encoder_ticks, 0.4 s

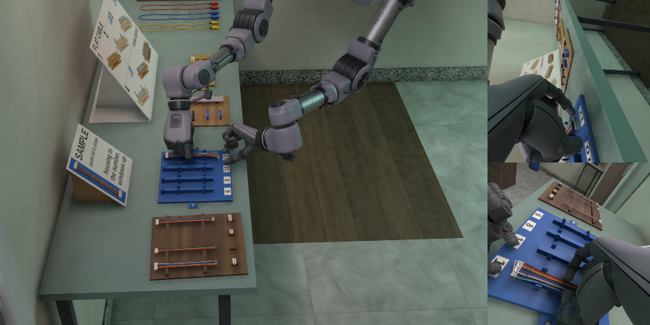R joints 48 -13 43 13 -63 -26, 681 -63 17, -11 8 -99, 84 55 -5, 6, tips 16 31 108, 22 58 110, 5 45 63, -12 42 57, -28 40 52. L joints 36 -5 62 59 -86 -134, 619 22 29, 54 -51 -66, 57 81 -16, 19, tips 15 -23 124, 23 -70 126, 5 -44 74, -11 -40 66, -27 -37 59. Torso joints 437. Base. Camera 1695 973 1146, -60 -50 -62, -64 77 1
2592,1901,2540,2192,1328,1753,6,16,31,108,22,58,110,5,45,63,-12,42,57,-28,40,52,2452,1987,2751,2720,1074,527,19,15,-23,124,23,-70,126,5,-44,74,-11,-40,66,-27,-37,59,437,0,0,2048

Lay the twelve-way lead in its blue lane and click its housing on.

2591,1901,2540,2191,1328,1753,0,17,37,106,22,53,108,5,44,64,-12,42,57,-27,39,51,2446,1992,2758,2720,1102,550,19,15,-24,124,22,-69,125,5,-44,74,-12,-40,66,-27,-38,59,437,0,0,2048
